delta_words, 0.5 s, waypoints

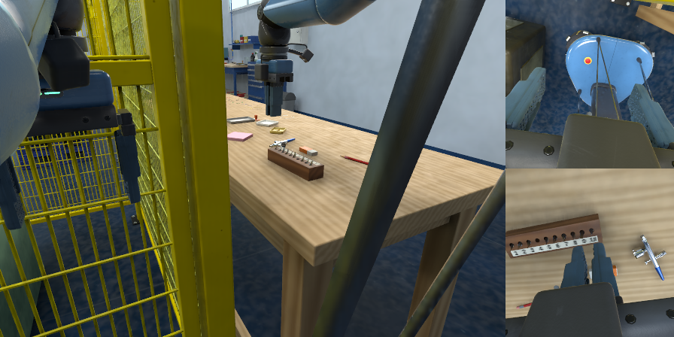R 51 138 777, 0 100 0, -48 0 88, 10. L -179 136 277, 0 100 0, 88 0 48, 94. Camera 273, 0 35 94, 100 1 0

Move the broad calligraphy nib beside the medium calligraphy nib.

R down 30 tipaway 0 L down 30
